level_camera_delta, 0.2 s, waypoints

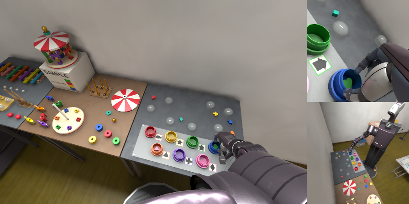R 280 630 218, 0 100 0, -9 0 100, 18, tips 13 17 104, 13 59 105, 6 36 58, -8 34 51, -18 33 46. Base. Head -20 54. Camera 679, 0 81 58, 100 0 0

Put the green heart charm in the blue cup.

R500501500500500500510t501494500i500506500m500501504r500500503l500500503 B500500500 E501500
